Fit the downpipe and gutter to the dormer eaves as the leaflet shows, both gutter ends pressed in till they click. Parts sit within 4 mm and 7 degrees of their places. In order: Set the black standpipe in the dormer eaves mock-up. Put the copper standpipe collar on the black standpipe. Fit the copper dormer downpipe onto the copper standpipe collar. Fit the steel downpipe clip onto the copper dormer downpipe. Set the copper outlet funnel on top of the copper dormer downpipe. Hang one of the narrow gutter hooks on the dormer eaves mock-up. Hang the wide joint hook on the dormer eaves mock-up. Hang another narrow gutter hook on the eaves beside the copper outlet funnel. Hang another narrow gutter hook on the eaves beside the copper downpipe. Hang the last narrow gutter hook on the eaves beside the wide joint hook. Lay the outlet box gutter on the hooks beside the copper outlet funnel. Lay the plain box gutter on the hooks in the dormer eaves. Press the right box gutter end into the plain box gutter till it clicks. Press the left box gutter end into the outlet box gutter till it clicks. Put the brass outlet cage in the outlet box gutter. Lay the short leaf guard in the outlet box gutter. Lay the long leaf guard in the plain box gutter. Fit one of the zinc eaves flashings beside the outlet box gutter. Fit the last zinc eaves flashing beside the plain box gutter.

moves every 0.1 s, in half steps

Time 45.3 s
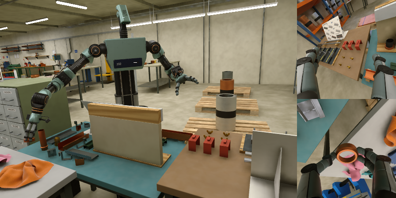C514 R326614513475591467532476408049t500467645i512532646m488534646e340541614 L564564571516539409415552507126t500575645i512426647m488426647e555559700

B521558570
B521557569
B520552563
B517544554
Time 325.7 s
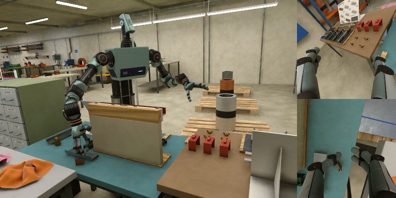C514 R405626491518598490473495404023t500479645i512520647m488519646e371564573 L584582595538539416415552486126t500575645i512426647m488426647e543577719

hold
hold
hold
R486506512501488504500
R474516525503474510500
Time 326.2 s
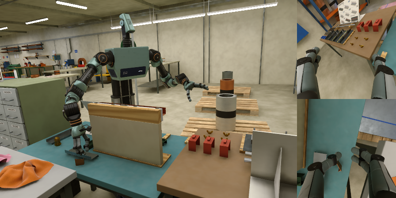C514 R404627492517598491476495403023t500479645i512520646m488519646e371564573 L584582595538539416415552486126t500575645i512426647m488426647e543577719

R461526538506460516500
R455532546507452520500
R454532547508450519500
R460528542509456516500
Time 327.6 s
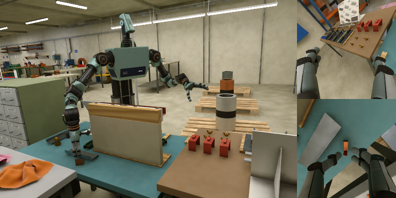C514 R390637505499600503526504403023t500479645i512520647m488519646e367565578 L584582595538539416416552486126t500575645i512426647m488426647e543577719

R502542499498512501500t500507498i500495499m500495499
R503552500t500503500i500497500m500497500
R502548499t500505499i500495499m500496499
R500540500t500513495i500489496m500489496
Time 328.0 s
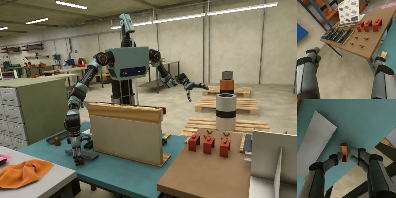C514 R390647504499600503521503402016t500483645i512516646m488516646e373569578 L584582595538539416415552486126t500575645i512426647m488426647e543577719

R500530503t500502500i500498500m500498500
R500516503t500508497i500493498m500493498
R500506503500502500500t500493504i500505503m500505503
Ri500504502m500504502
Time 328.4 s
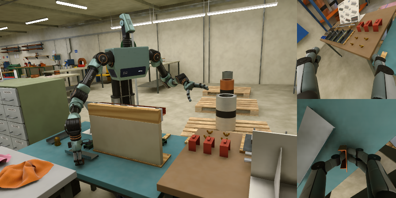C514 R390651504499600503520503402003t500490643i512510645m488511645e376570577 L584582595538539416415552486126t500575645i512426647m488426647e543577719

Rt500498503i500500502m500500502
Rt500503501i500496501m500496501
Rt500505500i500495500
Rt500506500i500494500m500495500
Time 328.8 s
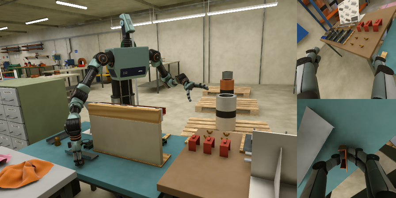C514 R390651504499600503520503402005t500488646i512510647m488511647e376570577 L584582595538539416415552486126t500575645i512426647m488426647e543577719

Rt500505500i500494500m500494500
Rt500505500i500495500m500494500
Rt500507496i500495497m500494497
Rt500516491i500488493m500488493
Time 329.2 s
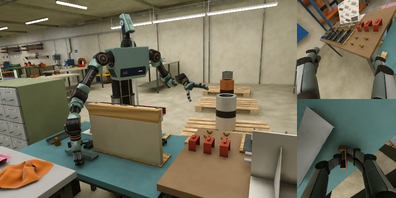C514 R390651504499600503520503402000t500491646i512507648m488507648e376570577 L584582595538539416415552486126t500575645i512426647m488426647e543577719

R500498503t500523485i500482489m500482489
Rt500523486
Ri500482491m500482491
hold
hold
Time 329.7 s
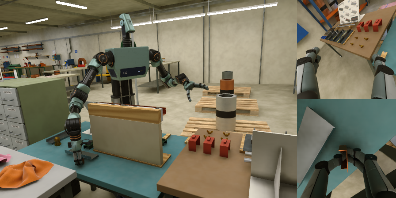C514 R390651504499600503520503402000t500494644i512506646m488506646e376570578 L584582595538539416415552486126t500575645i512426647m488426647e543577719

hold
R500494500
R501476502
R501456502
R500454503
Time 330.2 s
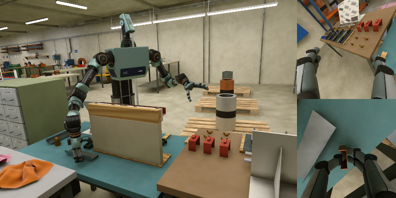C514 R390647504499600503520503402000t500494644i512506646m488506646e373569578 L584582595538539416415552486126t500575645i512426647m488426647e543577719

R498464501
R500482503
hold
hold
hold
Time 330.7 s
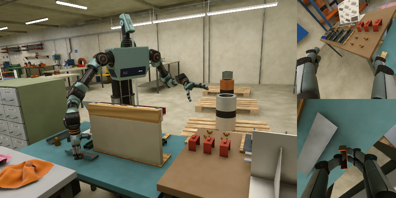C514 R390642504499600503520503402000t500494644i512506646m488506646e371567578 L584582595538539416415552486126t500575645i512426647m488426647e543577719

R500496503
R501496502499498498500
R512492492497498497500
R521488485495496497500
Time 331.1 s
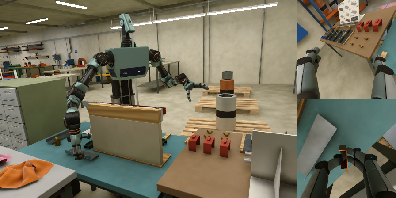C514 R391642504500600503521503402000t500494644i512506646m488506646e371567578 L584582595538539416416552486126t500575645i512426647m488426647e543577719

R526486481495496497500
R520488486496496498500
R512492492
hold
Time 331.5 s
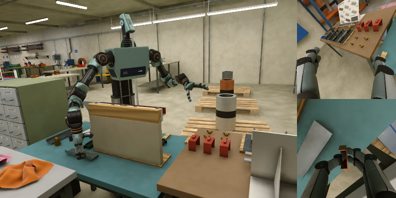C514 R395640500501600500523499403000t500494644i512506646m488506646e373568576 L584582595538539416415552486126t500575645i512426647m488426647e543577719

hold
hold
R500494503 L500496503
R500484503e498486501 L500486503e499488498
R498470501e500472500 L500470503e497474497
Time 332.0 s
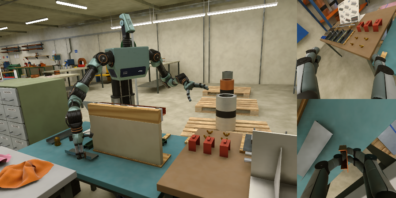C514 R395639500501600500523499403000t500494644i512506646m488506646e373567576 L584581595538539416415552486126t500575645i512426647m488426647e544576719

R498456501e500458500 L500456503e500460497
R500446503e497454500 L500448503e506454498
R500444503e496452501 L500444503e506452498
R498448501e497454500 L500450503e503456497
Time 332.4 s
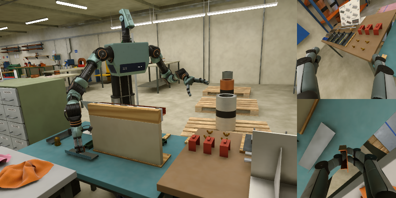C514 R395629500501600500523499403000t500494644i512506646m488506646e373558576 L584571595538539416416552486126t500575645i512426647m488426647e544566719

R500454500e500458500 L500454503e500458497
R500454500e500458500 L500454503e500458497
R501456502e500458500 L500456503e499460498
R500458503e500458500 L500458503e497460497
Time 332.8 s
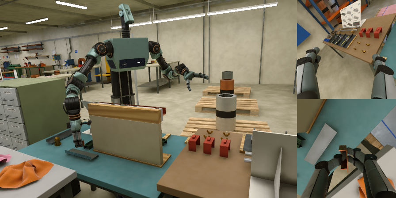C514 R395620500501600500523499403000t500494644i512506646m488506646e372549576 L584562595538539416416552486126t500575645i512426647m488426647e545558719

R500456503e501458502 L500458503e497460497
R500458503e501458502 L500458503e497460497
R498456501e500458500 L500458503e497460497
R498460501e503460500 L500460503e496460498
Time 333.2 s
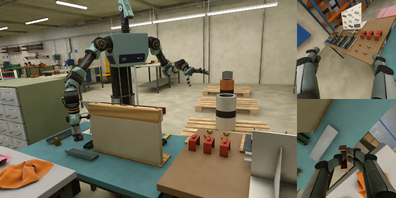C514 R395611500501600500523499403000t500494644i512506646m488506646e372540576 L584553595538539416416552486126t500575645i512426647m488426647e545549719

R498468501e508462501 L500470503e487464498
R501484502 L500486503
hold
hold
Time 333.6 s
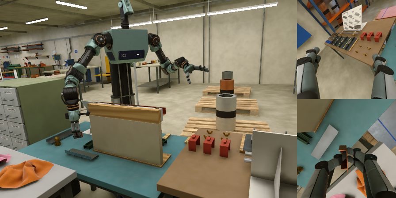C514 R395608500501600500523499403000t500494644i512506646m488506646e374536576 L584550595538539416415552486126t500575645i512426647m488426647e543544719

hold
hold
hold
B502507500
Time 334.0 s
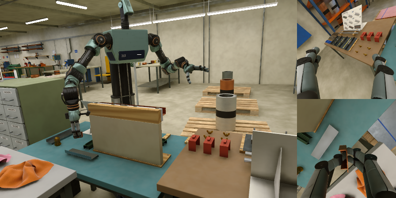C514 R395607500501600500523499403000t500494644i512506646m488506646e374536576 L584549595538539416416552486126t500575645i512426647m488426647e543544719

R500498503 B506520499
B510534498
R512492505498500501500 B512539498
B511535498
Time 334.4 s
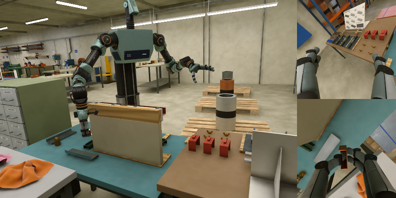C514 R408607504501600499523499403000t500494644i512506646m488506646e384536580 L597550598538539416415551486126t500575645i512426647m488426647e555544722

R501496504 B507522499
hold
hold
hold
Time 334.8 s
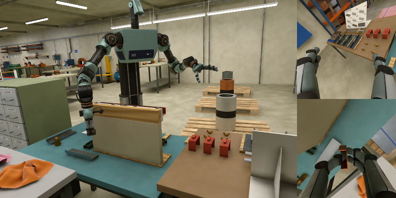C514 R412607506501600499523499403000t500494644i512506646m488506646e390535582 L601550599537539416415551486126t500575645i512426647m488426647e560545724

hold
hold
hold
Rt500521488i500481490m500481490
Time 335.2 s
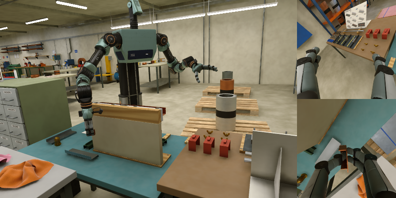C514 R412607506501600499523499403000t500494644i512506646m488506646e389536582 L601550599537539416415551486126t500575645i512426647m488426647e560544723

hold
hold
hold
R514484498499498498500
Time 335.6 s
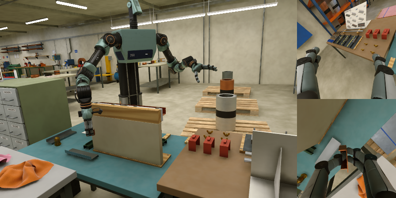C514 R411608505501600499523499403000t500494644i512506646m488506646e389536582 L600549599537539416416552486126t500575645i512426647m488426647e560544724

R534466497496496498500
R554446493493492498500
R567430492492490497500
R577414494489488496500
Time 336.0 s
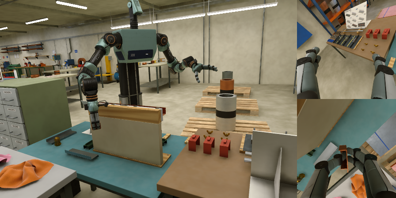C514 R423596504504600494528494404000t500494644i512506646m488506646e391536581 L600550599537539416415552486126t500575645i512426647m488426647e560544723

R580406497488486495500
R581402499488486495500
R582400498488488495500
R583408489489488494500
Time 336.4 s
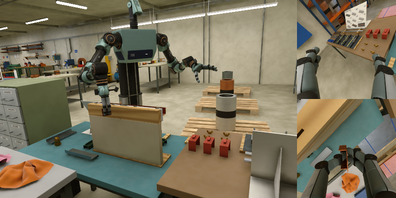C514 R437579503507599487536485408000t500494644i512506646m488506646e394536578 L600549599537539416415552486126t500575645i512426647m488426647e560544723

R589414481491486492500
R598434473496484493500
R609450470499482493500
R618466480499480496500
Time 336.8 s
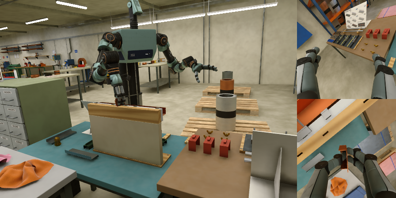C514 R461563497515598484547479414000t500494644i512506646m488506646e414537571 L600550599537539416415552486126t500575645i512426647m488426647e560544723

R622472498497478497500
R621474517494478500500
R620472529491476502500
R619480534492474507500
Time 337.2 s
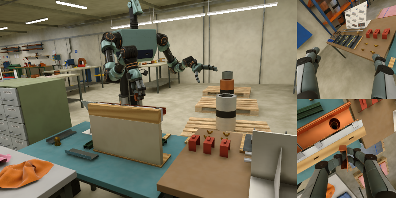C514 R487558500517597483560476424000t500494644i512506646m488506646e438537571 L600549599537539416415552486126t500575645i512426647m488426647e560544724

R619496534496470511500
R614522534503464516500
R603542530511460519500
R580554526513460518500
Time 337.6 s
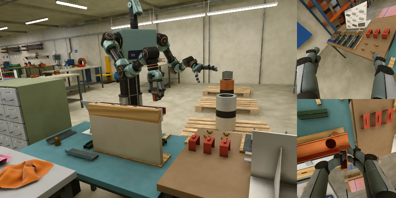C514 R510564506508599491580488442000t500494644i512506646m488506646e460532575 L600550599537539416415551486126t500575645i512426647m488426647e560544724

R553554518510466515500
R521544506505480509500
R499528496
R492514494
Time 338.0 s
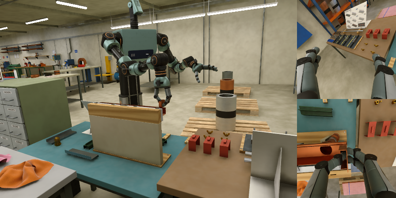C514 R514573507503600495587495452000t500494644i512506646m488506646e467527574 L600550599537539416415551486126t500575645i512426647m488426647e560544724

R493504498
hold
hold
hold
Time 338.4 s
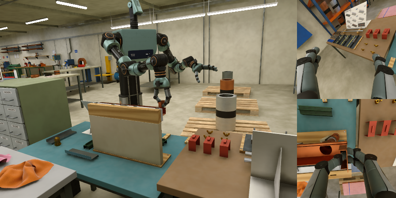C514 R514573507503600495587495452000t500494644i512506646m488506646e466527574 L600550599537539416415551486126t500575645i512426647m488426647e560544724

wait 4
R497498500
hold
hold
R496498501
hold
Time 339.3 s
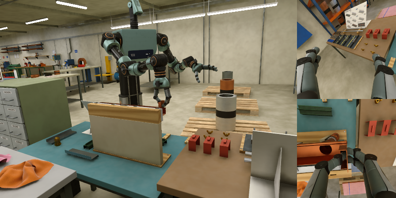C514 R514573507504600495587495452000t500494644i512506646m488506646e466527574 L600550599537539416415551486126t500575645i512426647m488426647e560544724

hold
R499502496
R499508493499500498500
R500510494
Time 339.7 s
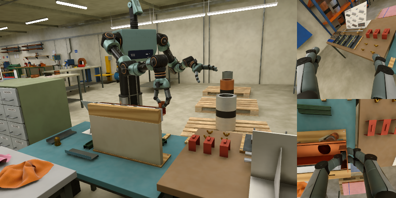C514 R514574506504600495587494452000t500494644i512506646m488506646e466526573 L600550599537539416415551486126t500575645i512426647m488426647e560544724

R497512500
R497510500
R497510503
hold
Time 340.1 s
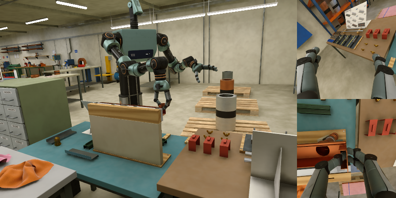C514 R514577505504600495587494452000t500494644i512506646m488506646e466527574 L600550599537539416415551486126t500575645i512426647m488426647e560544724

hold
hold
R498506501
R497514503
R497518503
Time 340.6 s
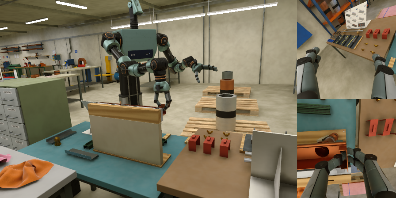C514 R514578505504600495587494452000t500494644i512506646m488506646e466527574 L600550599537539416415551486126t500575645i512426647m488426647e560544724

R496516501t500516492i500485493m500485493
R496512501t500506498i500495498m500495498
Rt500499500i500501500m500501500
Rt500498500i500502500m500502500
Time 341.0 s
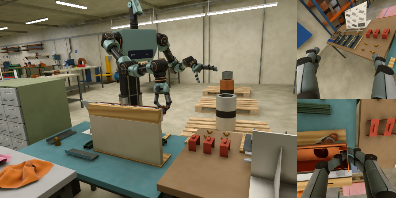C514 R514580505504600495587494452000t500493645i512507646m488507646e466527574 L600550599537539416415551486126t500575645i512426647m488426647e560544724

Rt500497500
Rt500498500
hold
R498508501t500498501
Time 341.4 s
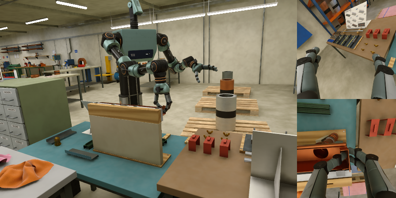C514 R514580505504600495587494452000t500492644i512509646m488509646e466527574 L600550599537539416415551486126t500575645i512426647m488426647e560544724

R498514501t500497501m500500499
R498518501
R498524501
R498528501t500496502i500500499
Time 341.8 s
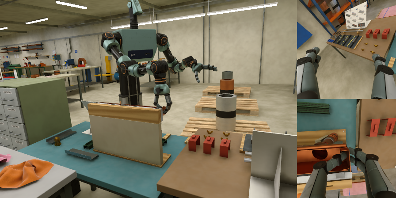C514 R514582505504600494587494452000t500493643i512509646m488509646e466527573 L600549599537539416415552486126t500575645i512426647m488426647e560544724

R498524501t500496503
Rt500496503
Rt500495503
R494504502t500494503
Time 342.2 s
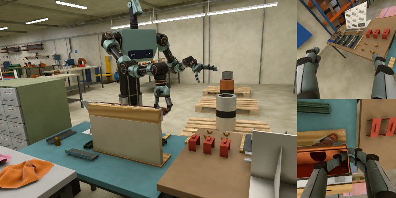C514 R514584505504600494587493452000t500493643i512509646m488509646e466527573 L600549599537539416415551486126t500575645i512426647m488426647e560544724

R494496502i500498501m500498501
Rt500495502i500497501m500497501
hold
Rt500498501
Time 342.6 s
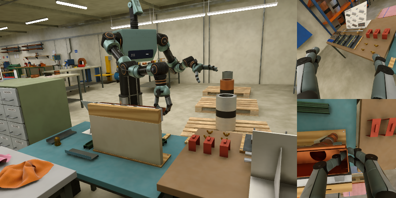C514 R514583505504600495587494452001t500490644i512508647m488508647e466527574 L601550599537539416415551486126t500575645i512426647m488426647e560544724

Rt500507497i500494497m500494497
Rt500516492i500487493m500487493
Rt500523487i500482490m500482490
Rt500520488
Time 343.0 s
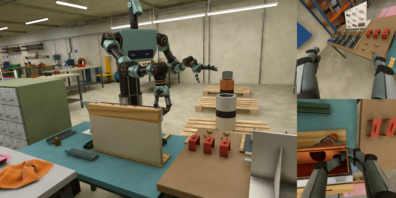C514 R514584505504600495587494452000t500493643i512506646m488506646e465527574 L600550599537539416415551486126t500575645i512426647m488426647e560544724

R498496501t500520489
R498492501
R498488501
R498488501
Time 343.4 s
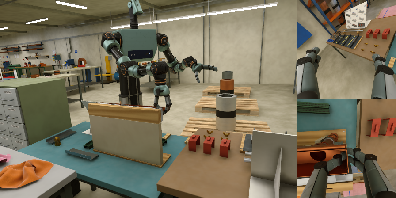C514 R514583505504600495587494452000t500493643i512506646m488506646e465527574 L600550599537539416415551486126t500575645i512426647m488426647e560544724

hold
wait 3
R496500501
R496506501t500515492i500487494m500487494
R497506503t500505498i500496498m500496498
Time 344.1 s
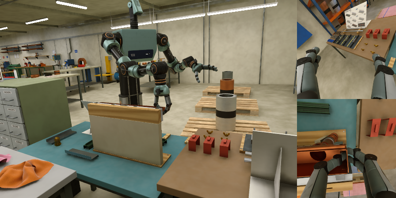C514 R514583505504600495587494452000t500493643i512506646m488506646e465527574 L600550599537539416415551486126t500575645i512426647m488426647e560544724

Rt500499500i500501500m500501500
Rt500498500i500502500m500502500
Rt500497500i500503500m500503500
Rt500496500i500504500m500504500
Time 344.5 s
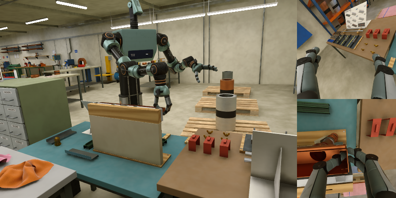C514 R514584505504600495587494452000t500491644i512508646m488508646e465527574 L600550599537539416415551486126t500575645i512426647m488426647e560544724

Rt500492501i500508500m500508500
Rt500492501
Rt500492501
Rt500493502
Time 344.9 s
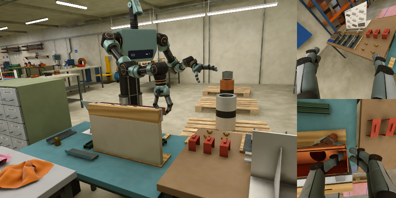C514 R514583505504600495587494452014t500484644i512515646m488515646e466527574 L600550599537539416415551486126t500575645i512426647m488426647e560544724

R496496501t500494502
R496478501t500500501
R496456501t500502500
R497444503
